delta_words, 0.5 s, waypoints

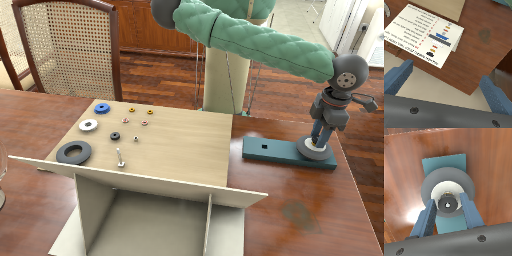R 370 497 558, -1 100 0, -6 0 -100, 39. L 235 66 465, -35 90 -27, 94 33 -12, 110. Camera 578, 1 64 77, 100 -1 0

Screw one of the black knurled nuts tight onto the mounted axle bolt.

R left 1 ccw 63 L right 0
